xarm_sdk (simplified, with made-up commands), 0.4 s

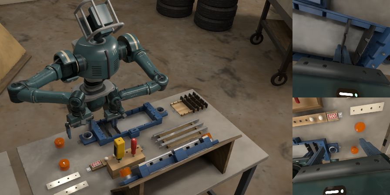R 401 -316 202, 0 1 -100, 0 -100 -1, 110. L 309 -59 38, 0 0 -100, -10 -100 0, 4. Base. Camera 1432 -777 1296, -60 51 -61, 60 80 7
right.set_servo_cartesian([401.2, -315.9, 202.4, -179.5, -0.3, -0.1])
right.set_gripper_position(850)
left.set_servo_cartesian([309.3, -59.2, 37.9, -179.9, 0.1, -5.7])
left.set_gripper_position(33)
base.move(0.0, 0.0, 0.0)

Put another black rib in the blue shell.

right.set_servo_cartesian([401.1, -315.8, 202.1, -179.5, -0.3, -0.1])
left.set_servo_cartesian([309.1, -59.2, 37.6, -179.9, 0.1, -6.2])
left.set_gripper_position(156)
base.move(-0.2, 0.0, 0.0)
